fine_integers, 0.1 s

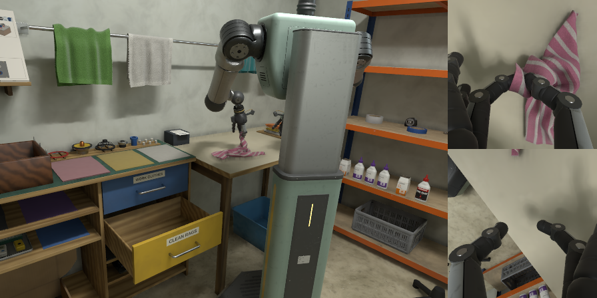R 581 -215 879, 8 13 -99, 99 6 9, 38, tips 0 -29 145, 23 100 131, 0 27 147, -23 102 129. L 634 17 867, 20 -26 -94, -97 -18 -16, 0, tips 0 10 144, 23 -80 144, 0 -7 145, -23 -80 144. Base. Camera -992 514 1286, 93 -22 -29, -22 -97 6
58052,-21503,87897,-21204,-22668,-2287,3822,0,-2874,14533,2303,10023,13133,0,2717,14682,-2303,10241,12908,63363,1718,86666,23079,-19618,5055,0,0,1030,14406,2303,-7995,14387,0,-728,14496,-2303,-8011,14400,0,0,0

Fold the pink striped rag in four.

58225,-18740,87451,-21114,-22564,-2284,3777,0,-2916,14529,2303,10327,12836,0,2690,14683,-2303,10265,12886,63305,3257,87088,23095,-19716,5086,0,0,718,14264,2303,-8005,14379,0,-300,14344,-2303,-8021,14392,-1,-3,1
